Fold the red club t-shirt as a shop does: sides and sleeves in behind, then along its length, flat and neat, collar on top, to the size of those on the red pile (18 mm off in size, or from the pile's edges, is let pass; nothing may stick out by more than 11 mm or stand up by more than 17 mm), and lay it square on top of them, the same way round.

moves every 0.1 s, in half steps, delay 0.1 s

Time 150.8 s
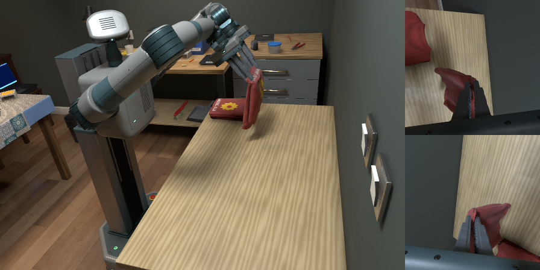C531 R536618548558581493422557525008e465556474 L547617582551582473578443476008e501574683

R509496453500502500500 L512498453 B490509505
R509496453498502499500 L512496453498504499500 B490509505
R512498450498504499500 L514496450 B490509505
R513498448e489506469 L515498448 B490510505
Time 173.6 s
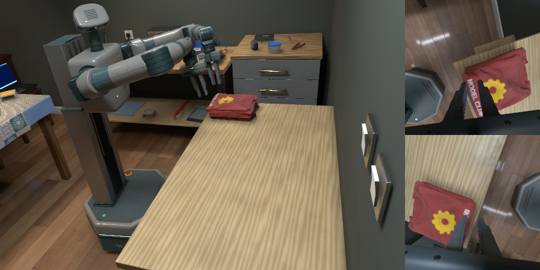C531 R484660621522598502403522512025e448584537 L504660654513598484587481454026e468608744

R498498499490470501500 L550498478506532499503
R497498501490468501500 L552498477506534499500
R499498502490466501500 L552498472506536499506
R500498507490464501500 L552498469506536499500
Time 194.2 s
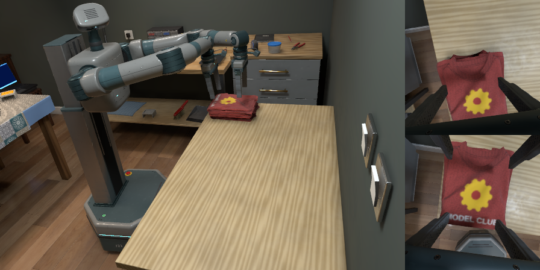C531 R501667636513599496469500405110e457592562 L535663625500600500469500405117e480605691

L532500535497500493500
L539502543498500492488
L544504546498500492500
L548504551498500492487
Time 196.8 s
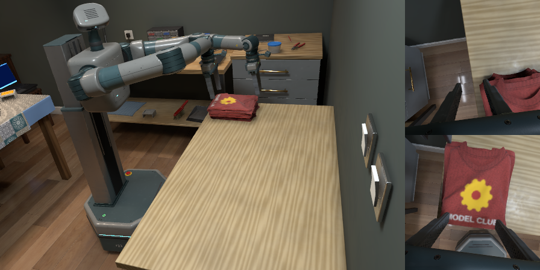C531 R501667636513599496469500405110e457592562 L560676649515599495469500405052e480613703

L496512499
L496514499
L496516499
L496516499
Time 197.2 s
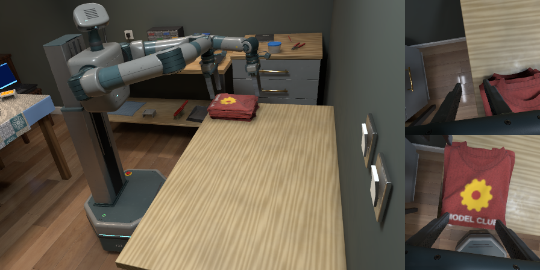C531 R501667636513599496469500405110e457592562 L559678649515599495469500405052e480614703

L496516499
L496512499
L496510499
L497506498
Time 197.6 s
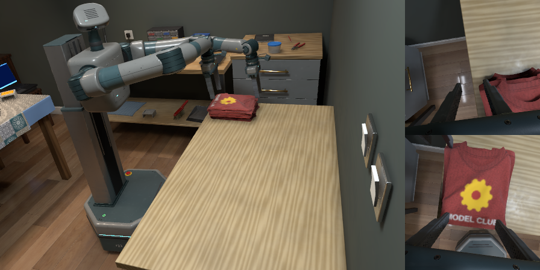C531 R501667636513599496469500405110e457592562 L559680649515599495469500405052e480616703

R498498499
L496506495
L496506492
L495506489
L493504488
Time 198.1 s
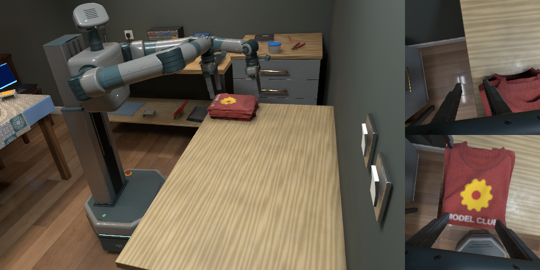C531 R501666636513599496469500405110e457592562 L559681649515599495469499405051e480616703

L494504487
L494504487
L494506487
hold
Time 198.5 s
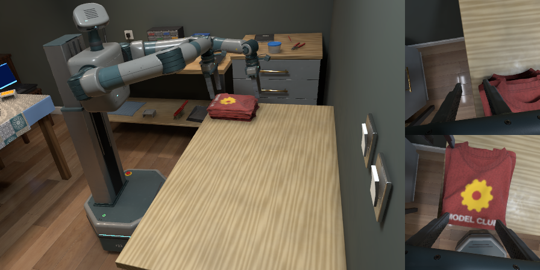C531 R501666636513599496469500405110e457592562 L559681648515599495469500405051e481616703

hold
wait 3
R512502493500500500482 L496504492
R525506488501500503460 L494504494
R539512485502500504500 L496502495
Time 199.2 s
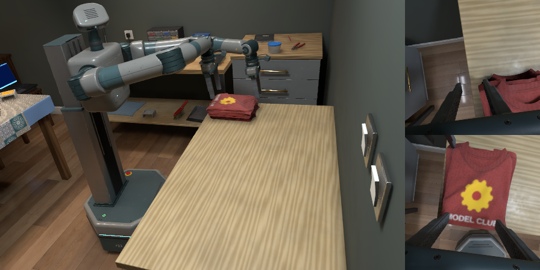C531 R501666636513599496469500405105e457592562 L559681647515599495469500405051e481616702

R545516482501500506480 L497502498
R545518482502500504500
R543518483502500504492 L497500501
R533518486
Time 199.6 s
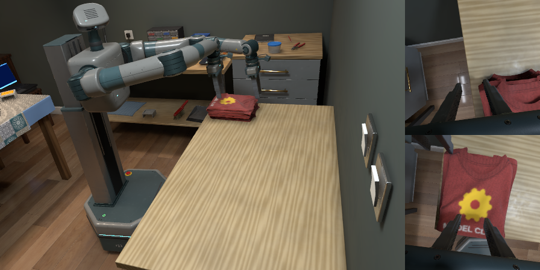C531 R508669633510599496469500405054e458596563 L559681647515599495469500405052e481616702

R524516489501500503500
R514512493
R508510496
R504510498
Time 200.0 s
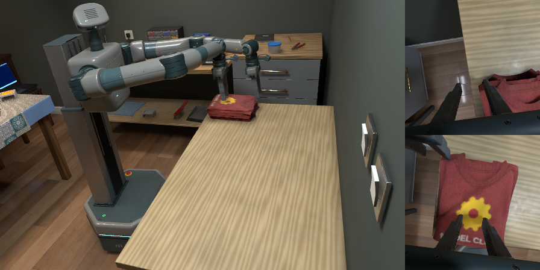C531 R513672631508600497468500405046e458599564 L559681647514599495469499405052e481616702

R501512498
R499514497
R498518499502500501500
R498520499
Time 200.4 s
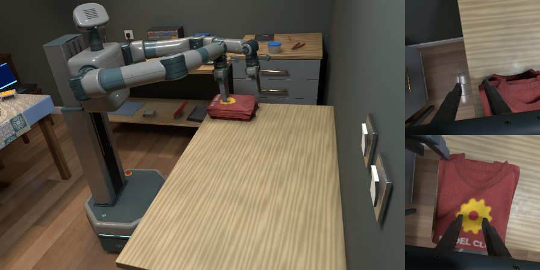C531 R513674631508600497468500405046e459600564 L559681647514599495469499405052e481616702

R498520499
R498516499502500501497
R498514499502500501510
hold
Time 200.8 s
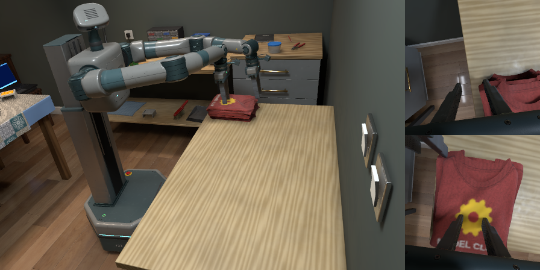C531 R514677631507600498468500405043e459602564 L559681648514599495469499405052e481616702

hold
R497502498500500500497
hold
hold
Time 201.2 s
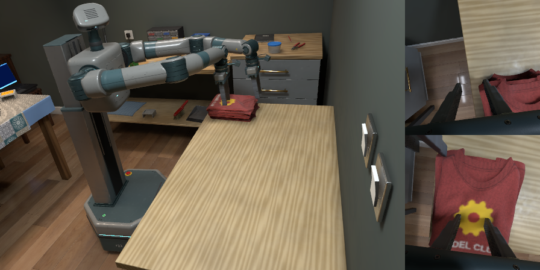C531 R514678631507600498469500405056e459603564 L559681648514599495469499405052e481616702

R498500499500500500513
hold
hold
hold
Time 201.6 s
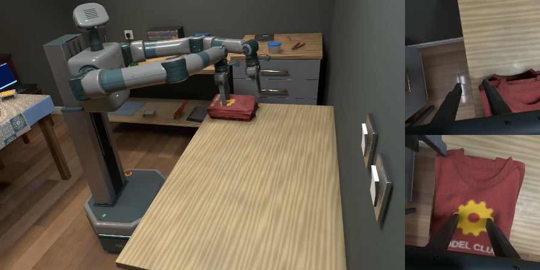C531 R514678631507600498469500405066e459603564 L559681648514599495469499405052e481616702

R498500499500500500510
hold
R498500499500500500511
hold
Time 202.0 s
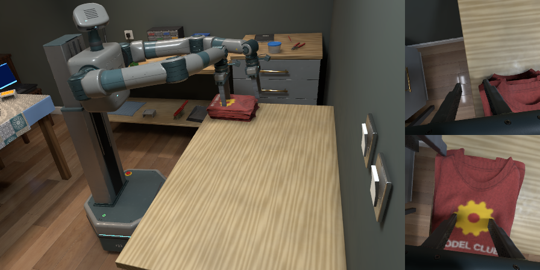C531 R514678631507600498469500405086e459603564 L559681648514599495469499405052e481616702

R497500498500500500511
hold
R497500498500500500510
hold
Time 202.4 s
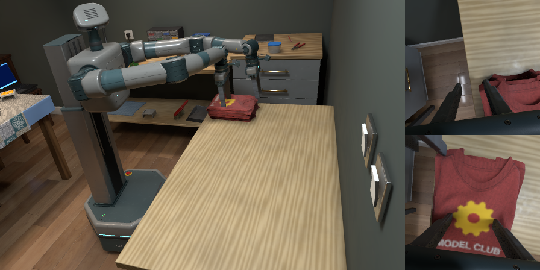C531 R513679631506600498469500405106e459603564 L559681648514599495469499405052e481616702

R498500499500500500511
hold
R498500499500500500511
hold
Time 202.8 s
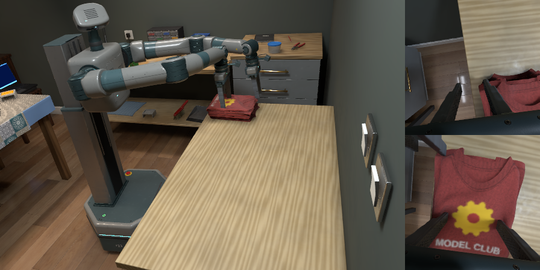C531 R513679631506600498469500405127e459603564 L559681648514599495469499405052e481616702

hold
R497502501
R497506501
R497508501
R498510499
hold
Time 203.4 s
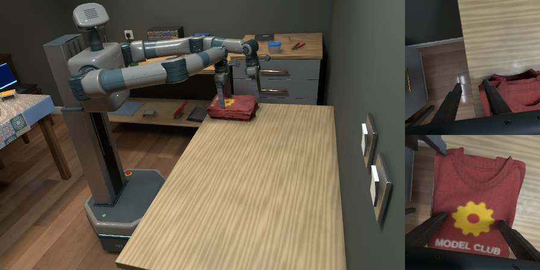C531 R513679631506600498468500405128e459604564 L559680648514599495469499405052e481616702

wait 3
L498502496
L496502495
L497502493
L496500492
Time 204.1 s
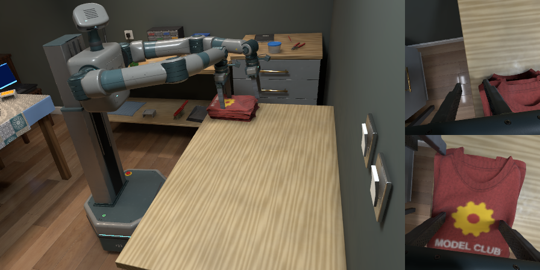C531 R513679631506600498468500405128e459604564 L559681647515599495469500405052e481616702

L497500491
L495500489
L496502488
L496502488
